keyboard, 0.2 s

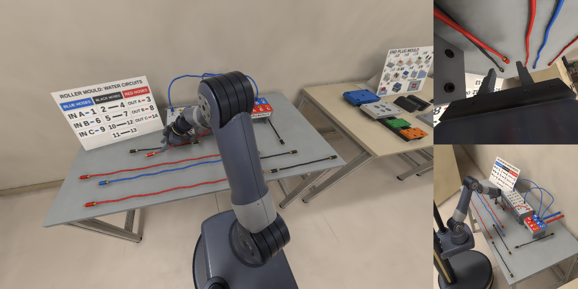R -264 555 450, -69 71 -12, 17 0 -98, 46. Base. Head -11 50. Camera 1425, 0 77 64, 100 0 0

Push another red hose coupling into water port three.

> a14 f5 s1 e1 x11
